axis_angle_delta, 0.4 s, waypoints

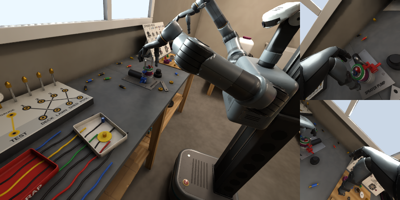R 479 -355 295, 0 0 -100, 100 0 0, 96, tips 17 -13 122, 29 106 123, 6 107 125, -18 107 121. L 590 -74 135, 2 13 -99, -99 15 0, 86, tips 17 5 124, 28 -98 125, 6 -98 125, -13 -40 67. Base. Camera 365 735 442, 18 -80 -57, -94 -30 13

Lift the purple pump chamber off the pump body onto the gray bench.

right position: 0.0 0.0 0.0; thumb: 0.0 0.0 0.0
left position: 0.0 -0.1 -1.0; gripper: 8.1; thumb: 0.0 -0.3 0.0; index: 0.0 0.4 0.0; middle: 0.0 0.5 0.0; ring: 0.0 0.0 0.0
base: 0.0 0.0 0.0
